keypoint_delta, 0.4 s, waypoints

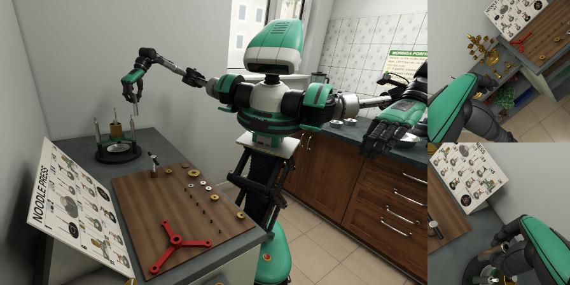R -345 220 963, 0 100 -1, -54 -1 -84, 12, tips 15 33 124, 24 59 125, 6 61 125, -10 42 56, -22 42 51. L 447 218 519, 0 100 -1, 90 1 43, 96, tips 15 12 123, 21 -106 124, 4 -106 125, -13 -107 122, -28 -104 102. Base. Camera 539, 2 39 92, 100 -5 0

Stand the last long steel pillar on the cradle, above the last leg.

R394434597496500487498500516t501510497i499495498m500495498r500500501l500500500 L500500500 B500500500
